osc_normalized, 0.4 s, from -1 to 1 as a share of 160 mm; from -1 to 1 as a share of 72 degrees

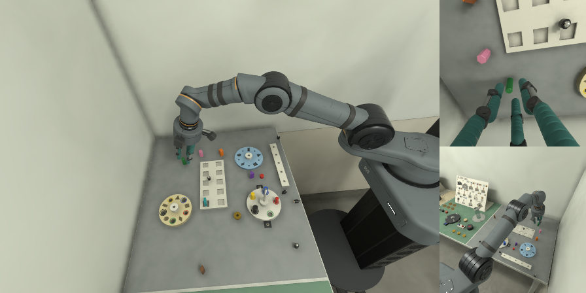R 771 -206 63, 27 -8 -96, -54 81 -22, 33. Base. Camera 597 338 711, 3 -67 -74, -100 5 -9

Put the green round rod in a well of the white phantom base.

[0.042, -0.040, -0.024, -0.002, -0.009, -0.001, 0.48, 0.000, 0.000, 0.000]
